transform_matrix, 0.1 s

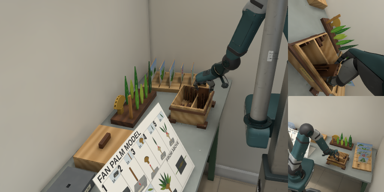R 336 375 137, 43 -2 -90, 12 99 3, 30, tips 15 16 124, 16 78 125, 6 44 63. Base. Camera -938 317 833, 83 24 -50, 24 -97 -5
matrix: -0.897 0.119 0.426 0.336 0.121 0.992 -0.023 0.375 -0.425 0.030 -0.905 0.137; gripper: 0.030; thumb: 0.015 0.016 0.124; index: 0.016 0.078 0.125; middle: 0.006 0.044 0.063
base: 0.000 0.000 0.000

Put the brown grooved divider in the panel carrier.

matrix: -0.897 0.118 0.426 0.336 0.120 0.992 -0.022 0.375 -0.425 0.031 -0.904 0.119; gripper: 0.015; thumb: 0.016 0.032 0.121; index: 0.017 0.061 0.122
